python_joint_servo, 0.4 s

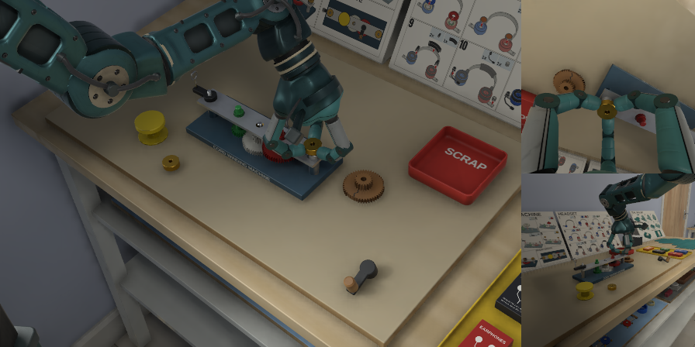R joints 41 25 62 -40 -84 -91, 368 -343 72, 1 -1 -100, 59 81 0, 21, tips 0 -20 135, 15 9 134, -16 9 134. Torso joints 813. Base. Camera -441 -454 894, 67 16 -72, 13 -99 -9
arm.servo_j([0.714, 0.432, 1.082, -0.702, -1.464, -1.596])
arm.gripper.move(0.021)
arm.move_thumb(0.000, -0.020, 0.135)
arm.move_index(0.015, 0.009, 0.134)
arm.move_middle(-0.016, 0.009, 0.134)
torso.move(0.813)
base.move(0.000, 0.000, 0.000)

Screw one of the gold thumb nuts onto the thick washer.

arm.servo_j([0.750, 0.705, 0.584, -0.529, -1.753, -0.842])
arm.gripper.move(0.006)
arm.move_thumb(0.000, -0.017, 0.133)
arm.move_index(0.011, 0.006, 0.132)
arm.move_middle(-0.012, 0.007, 0.132)
